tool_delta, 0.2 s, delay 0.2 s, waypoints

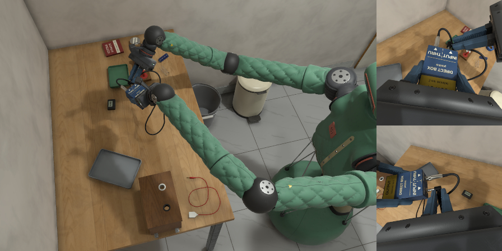R -232 1156 936, -49 69 -54, -76 -3 65, 11. L -197 1162 853, -54 68 49, 67 0 74, 70. Camera 1457, 1 86 52, 100 -1 0

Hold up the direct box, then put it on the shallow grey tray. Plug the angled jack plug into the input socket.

R501482499500500500489 L501500499500500500490
